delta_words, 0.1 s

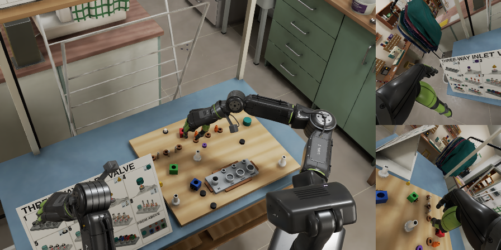R 56 1155 1021, -24 97 7, -96 -23 -15, 16, tips 15 25 124, 16 68 126, 6 43 74, -10 40 66, -21 39 60. L -258 916 521, 0 100 0, 91 0 -42, 96, tips 15 12 123, 21 -106 124, 4 -106 125, -13 -107 122, -28 -104 102. Base. Camera 1287, 3 73 68, 100 -3 0

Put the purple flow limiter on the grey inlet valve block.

R right 38 down 14 away 28 tipnear 1 ccw 10 tipright 8t500499500i500500500m500500500r500500500l500500500 L right 0 tipaway 0 B500500500
